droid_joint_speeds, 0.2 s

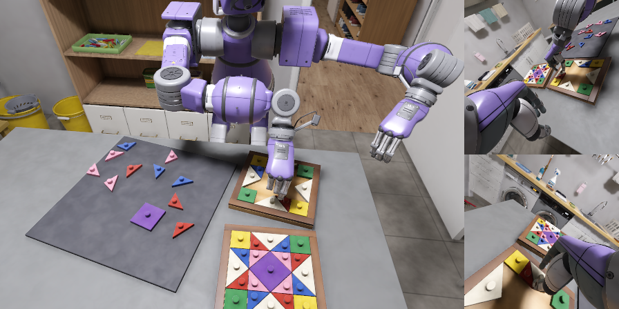R joints 117 -4 -90 84 48 -90 90, 533 159 63, 2 0 -100, 100 -4 2, 12, tips 15 27 125, 15 67 126, 6 43 72, -10 40 65. L joints 31 82 20 102 104 -78 -29, 446 404 150, 0 0 -100, -76 65 0, 25, tips 15 -27 124, 21 -67 125, 4 -67 125, -12 -67 122. Torso joints 366. Base. Camera 1040 86 638, -74 -8 -67, -11 99 1

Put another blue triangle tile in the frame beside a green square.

[0.04, 0.57, -0.03, 0.71, 0.09, -0.11, 0.15, 0.87, 0.000, 0.000, 0.000, 0.000, 0.000, 0.000, 0.000, -0.001, 0.007, 0.000, 0.000, 0.000, 0.00, -0.01, 0.00, 0.00, -0.01, 0.00, 0.00, 0.74, 0.000, 0.000, 0.000, 0.000, 0.000, 0.000, 0.000, 0.000, 0.000, 0.000, 0.000, 0.000, 0.002, 0.000, 0.000, 0.00]
